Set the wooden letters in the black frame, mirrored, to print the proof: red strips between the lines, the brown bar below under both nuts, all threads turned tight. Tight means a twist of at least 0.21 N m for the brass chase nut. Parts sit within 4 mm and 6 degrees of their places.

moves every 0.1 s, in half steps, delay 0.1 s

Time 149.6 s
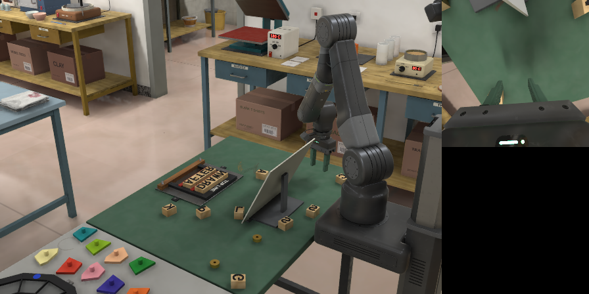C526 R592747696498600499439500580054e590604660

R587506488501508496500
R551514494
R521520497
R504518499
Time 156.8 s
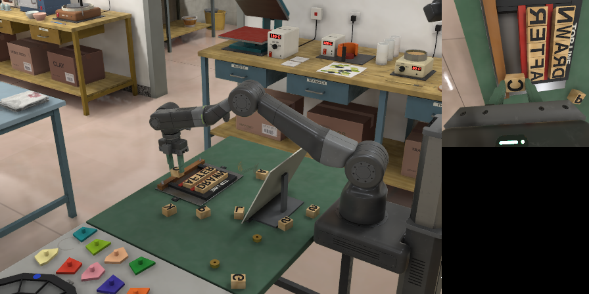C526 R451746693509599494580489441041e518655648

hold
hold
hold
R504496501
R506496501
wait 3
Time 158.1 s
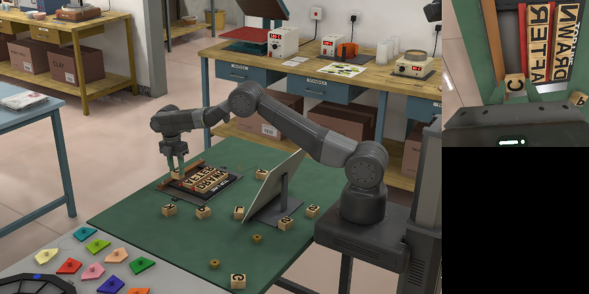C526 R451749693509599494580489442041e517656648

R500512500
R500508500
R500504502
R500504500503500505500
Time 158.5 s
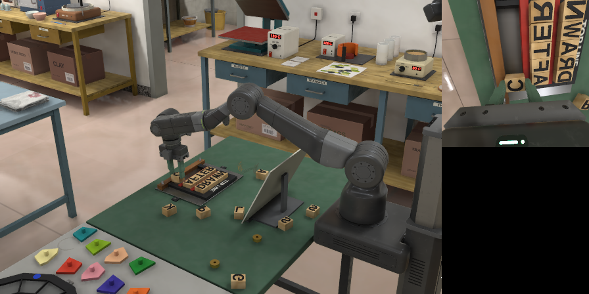C526 R451752693508599494580490441041e516658648

R502508499506500510500
R503508497508500510500
R503510497506500508500
R500510498504500507500
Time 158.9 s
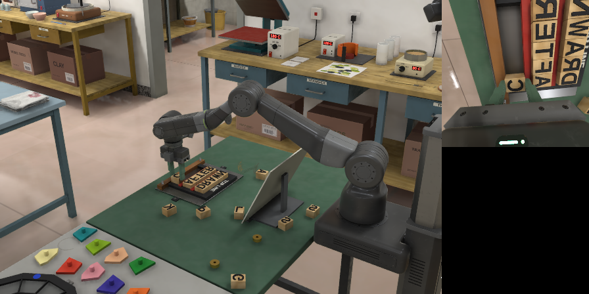C526 R451754693503600498581496441041e517654647

R502508499503500505500
hold
hold
hold
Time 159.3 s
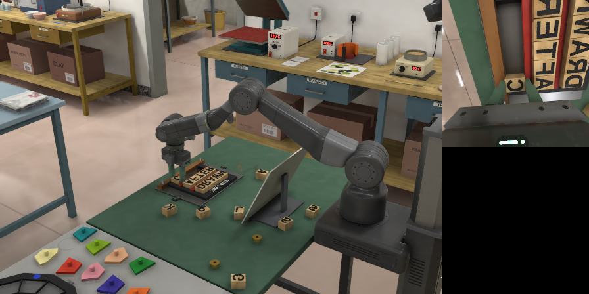C526 R451756693500600501581500441041e518653646

R502500499500500500510
R502500499500500500508
hold
hold
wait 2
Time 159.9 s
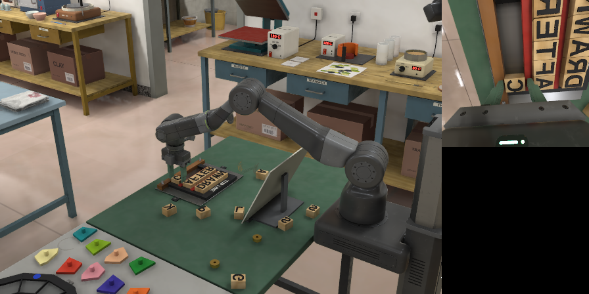C526 R451756693500600500581500441049e518653646

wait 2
R502484500
R504470499500498500500
R513456489500488502500
R527454476500474502505
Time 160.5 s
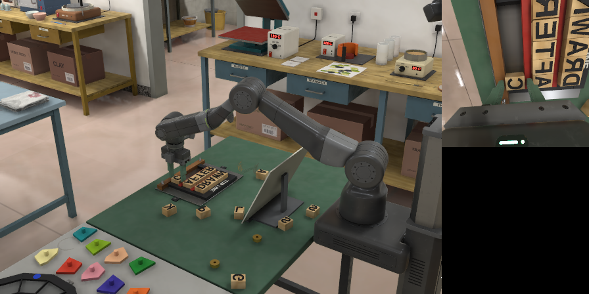C526 R451753693500600500581500442049e519651646

R551468453498452501500
R572488431496430501500
R586496416496414499500
R594498412496408499500
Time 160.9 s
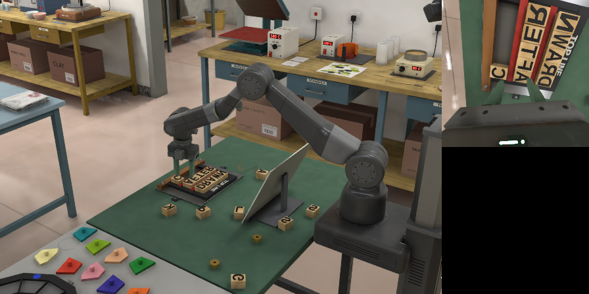C526 R461747683499600498596501473052e525636641

R596498410494406499500
R596498408495404497500
R596500408495404497500
R598500411495404497500
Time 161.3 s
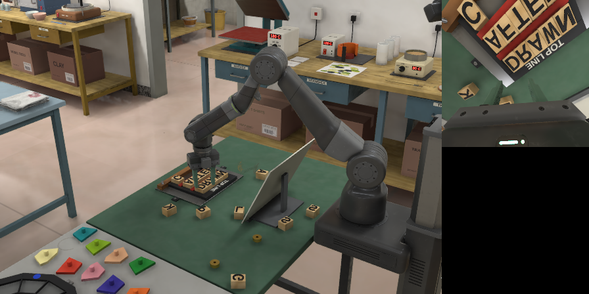C526 R481747664502600496591500542054e535622631

R597498413497406495500
R593498416498410493500
R577502430497424495500
R557508450499444496500
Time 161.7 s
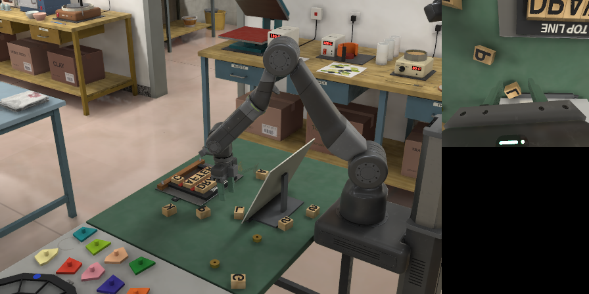C526 R501747644508600497542499591054e543612621

R534516471499468498500
R515520487498486500500
R505516497
R502510500
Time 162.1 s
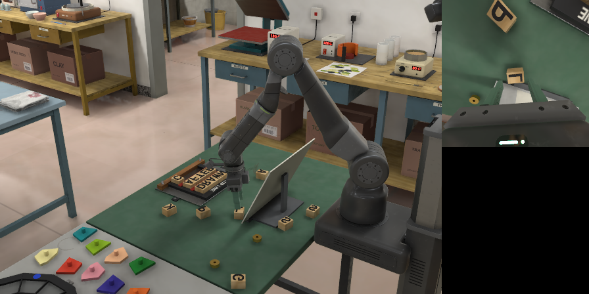C526 R510751637510599499515500599054e543611616

R502504500500500500500
hold
hold
R502504500
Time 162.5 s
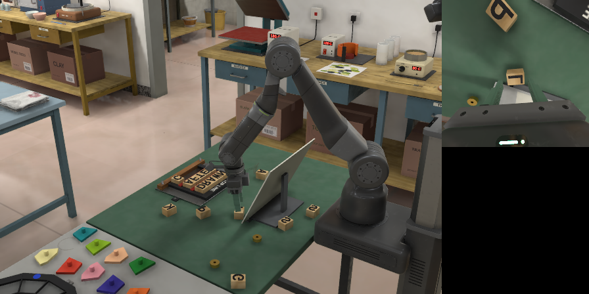C526 R510752637510599499514500599054e542612616

R502514500
R502522500
R502524500
R502518500
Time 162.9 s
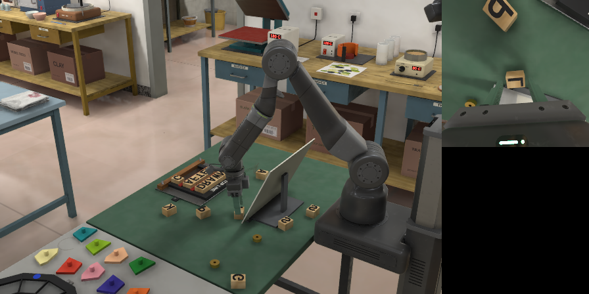C526 R510755637510599499514500599054e540614617

R502510500
R502504499
hold
hold
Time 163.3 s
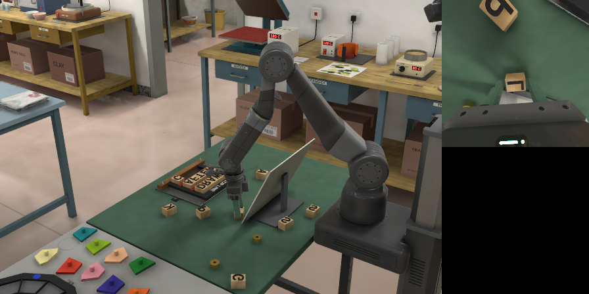C526 R510758637510599499515500599054e538616617

R502498500
R502498500500500500476
hold
hold
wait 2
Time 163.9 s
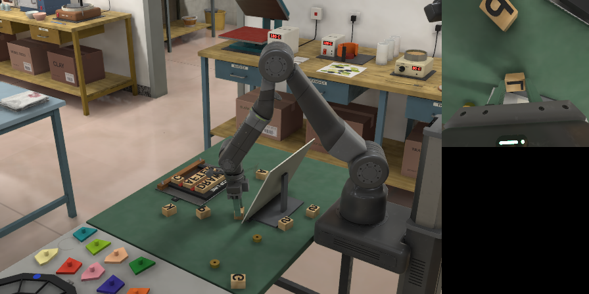C526 R509758637510599499515500599041e538616617

hold
R502488500
R502472500
R501448502500498500500
R496434509500496500500
R479446528500486500500
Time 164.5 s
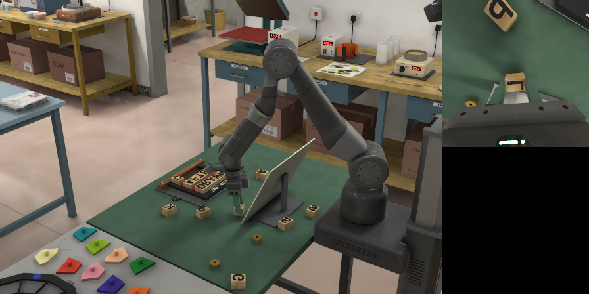C526 R509752637510599499514500599041e542612616

R460470548498476500500
R440488570496466499500
R428496585496458501500
R424500593496454501500
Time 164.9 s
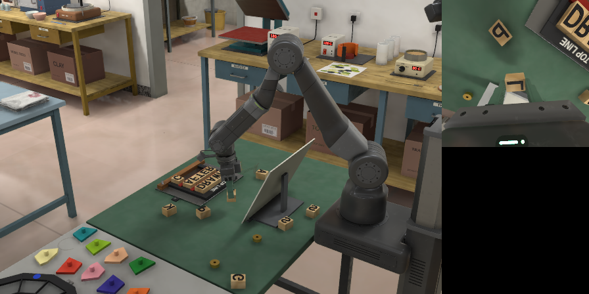C526 R501744647511599499497502600041e543612621

R423498595496454499500
R422498594498454500500
R422498594498452500500
R422498592496452499500
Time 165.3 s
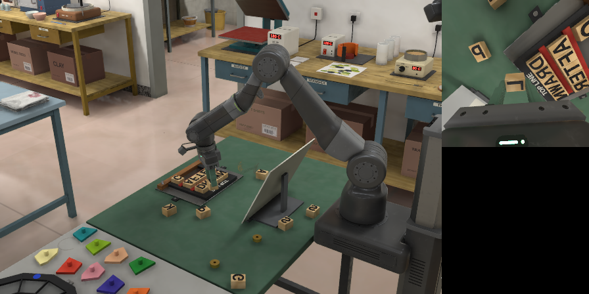C526 R483744667512599499463505593041e534622632

R422498592496454499500
R424500593498454500500
R427500587498456500500
R442500570498464500500
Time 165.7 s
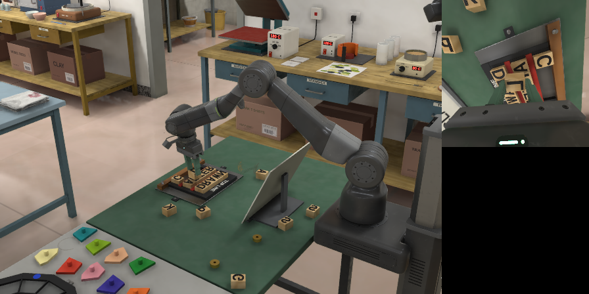C526 R466744688514599501433509574041e524639642

R459502550500474500500
R477504527500486500500
R491504510
R500504502
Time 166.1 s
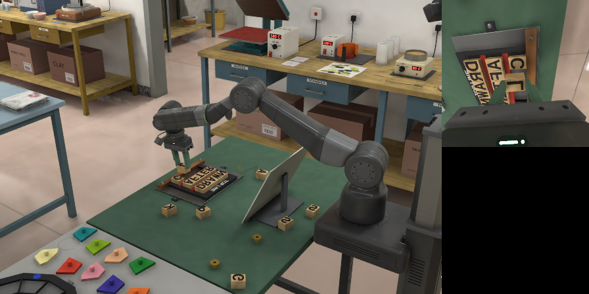C526 R456745699515599502420511559041e519653648

hold
hold
hold
R502506500
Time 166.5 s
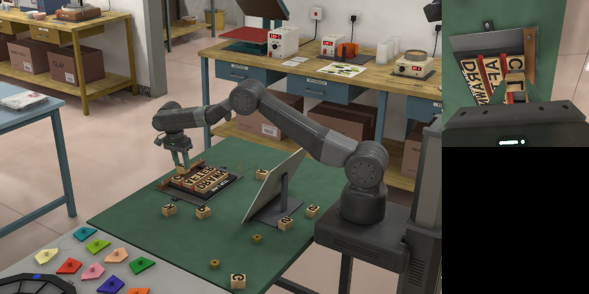C526 R456746700514599502420510559041e518654648

R502516500
R502520500
R500518498
R501516496
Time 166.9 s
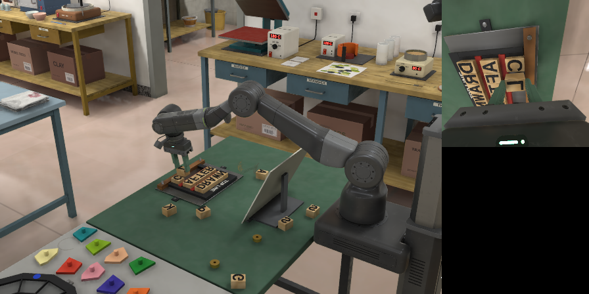C526 R456749700515599502420510559041e518656649

R499514496
R498508500
R498504501501500502500
R500504500505500505500
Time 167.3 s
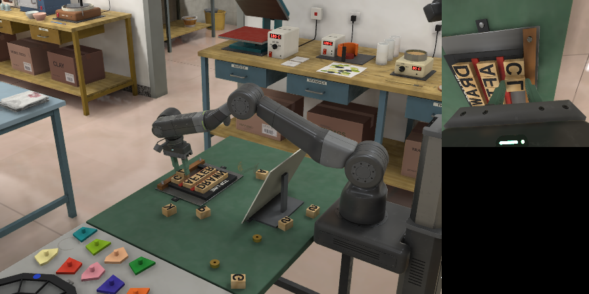C526 R455752700514599502420510559041e517658649

R502506499506500508500
R502510499506500510500
R502512499506500510500
R502510499504500507500
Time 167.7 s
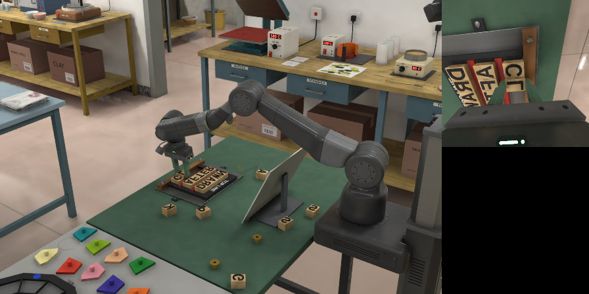C526 R455754700509599507419503559041e518655648

R502506499503500505500
R502504499
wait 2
R502500499500500500510
R502500499500500500508
hold
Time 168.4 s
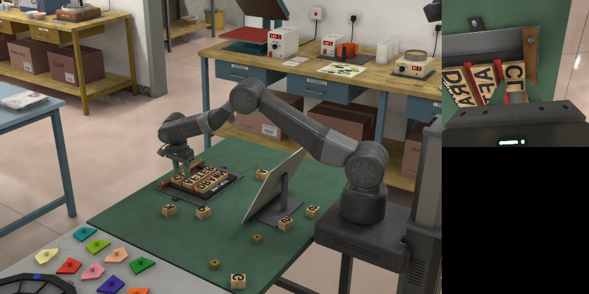C526 R455756699506599509419500559041e518653647

hold
hold
hold
hold
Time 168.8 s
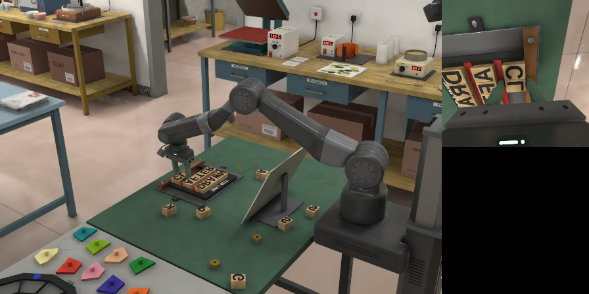C526 R455756699506599509419500559049e518653647

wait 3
R502484500
R506470499500500500505
R518458500
R538456503500498502500
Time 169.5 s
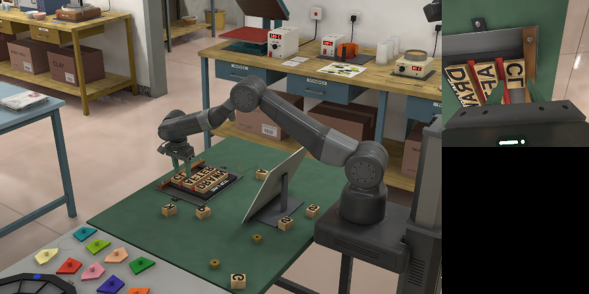C526 R456752699506599509419500559049e519651647

R570470507498496501500
R600488510496496501500
R619498510495496503500
R625498510495494503500
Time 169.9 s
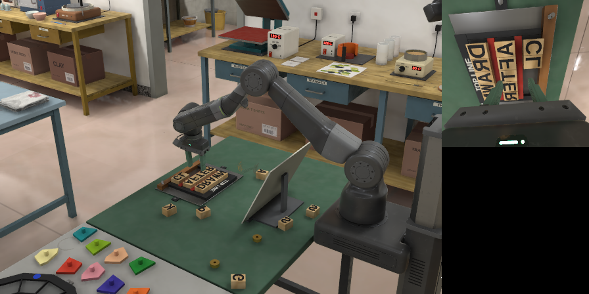C526 R473747701504600507418500557054e528638648

R627498510496494501500
R627500510498496501500
R629500511498496501500
R627498510496494501500
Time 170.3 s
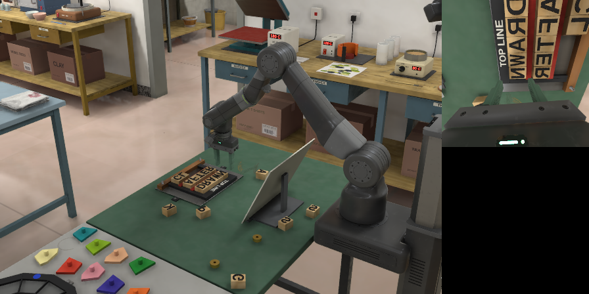C526 R500747703502600504416499554054e541625651

R625498510496494501500
R619498510496494501500
R599502508496496501500
R575508506498498501500
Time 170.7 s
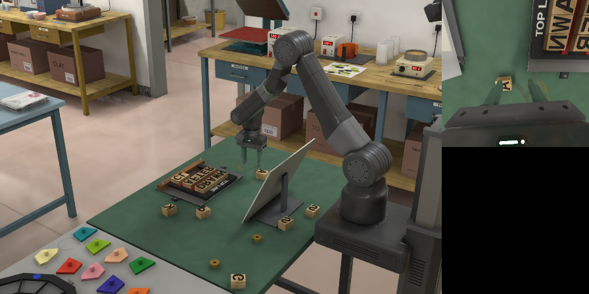C526 R527747706500600501414500550054e555616656

R543516502
R519520498
R504516499
R500508498
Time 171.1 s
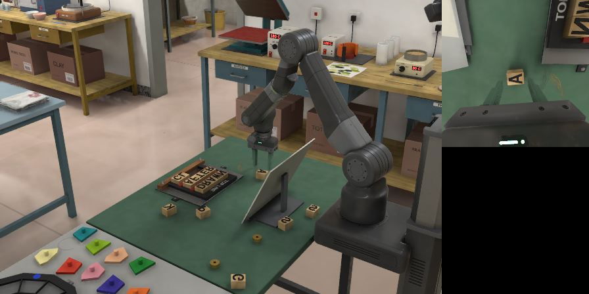C526 R535751707500600500413500550054e558616659

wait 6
R500500498
hold
hold
R500498498
hold
R500506498
